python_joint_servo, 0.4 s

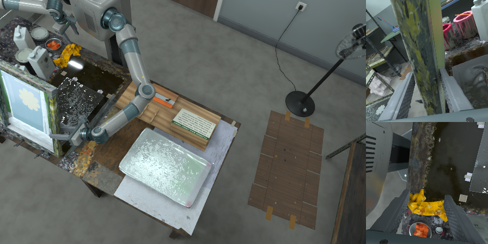R joints 109 10 -81 136 -58 80 26, 249 0 280, -19 -4 -98, 97 17 -20, 65. L joints 59 60 -53 72 -39 59 82, 739 374 237, 45 -85 -28, -87 -34 -36, 47. Torso joints 695. Base. Camera 908 1150 1579, -42 -20 -88, -59 80 11
right.servo_j([1.907, 0.168, -1.417, 2.381, -1.016, 1.389, 0.453])
right.gripper.move(0.065)
left.servo_j([1.023, 1.050, -0.932, 1.258, -0.677, 1.022, 1.438])
left.gripper.move(0.047)
torso.move(0.695)
base.move(0.000, 0.000, 0.000)

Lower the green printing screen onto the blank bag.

right.servo_j([1.855, 0.218, -1.410, 2.347, -0.892, 1.408, 0.369])
left.servo_j([0.768, 1.240, -0.825, 1.616, -0.637, 0.806, 1.098])
